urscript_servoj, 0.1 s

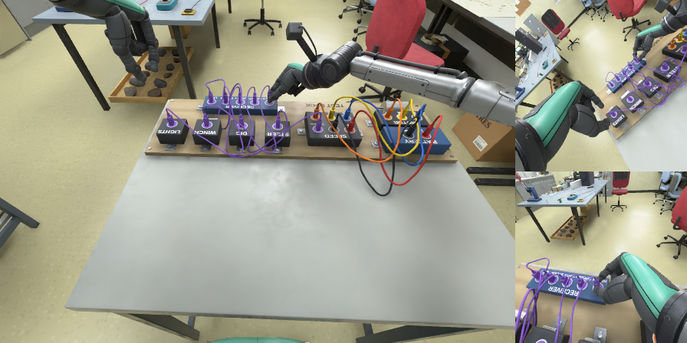R joints 95 31 -94 70 76 -32 69, 712 -38 57, 7 62 -78, 99 -14 -2, 1, tips 15 36 124, 17 59 126, 6 45 63, -10 44 56, -22 42 51. L joints 123 59 -97 104 89 -67 33, 560 196 204, -4 -6 -100, -97 26 2, 13, tips 15 -27 124, 15 -67 125, 7 -43 74, -10 -40 66, -22 -39 59. Torso joints 199. Base. Head 0 40. Camera 159 0 402, 64 0 -77, 0 -100 0
servoj([1.6574, 0.5326, -1.6410, 1.2291, 1.3341, -0.5590, 1.2011]) # right
rq_move(252) # right
set_thumb([0.015, 0.036, 0.124]) # right
set_index([0.017, 0.059, 0.126]) # right
set_middle([0.006, 0.045, 0.063]) # right
set_ring([-0.010, 0.044, 0.056]) # right
set_little([-0.022, 0.042, 0.051]) # right
servoj([2.1435, 1.0336, -1.6869, 1.8116, 1.5495, -1.1695, 0.5835]) # left
rq_move(221) # left
set_thumb([0.015, -0.027, 0.124]) # left
set_index([0.015, -0.067, 0.125]) # left
set_middle([0.007, -0.043, 0.074]) # left
set_ring([-0.010, -0.040, 0.066]) # left
set_little([-0.022, -0.039, 0.059]) # left
set_torso([0.199])
set_base([0.000, 0.000, 0.0000])
set_head([0.0005, 0.6966])

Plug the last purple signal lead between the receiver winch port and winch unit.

servoj([1.6497, 0.5247, -1.6458, 1.2167, 1.3374, -0.5596, 1.1919]) # right
rq_move(255) # right
set_thumb([0.015, 0.050, 0.120]) # right
set_index([0.018, 0.045, 0.122]) # right
set_ring([-0.010, 0.043, 0.056]) # right
servoj([2.1426, 1.0300, -1.6870, 1.8056, 1.5510, -1.1691, 0.5808]) # left
rq_move(222) # left
set_index([0.014, -0.067, 0.125]) # left
set_middle([0.007, -0.044, 0.074]) # left
set_little([-0.021, -0.039, 0.059]) # left
set_head([0.0031, 0.6955])
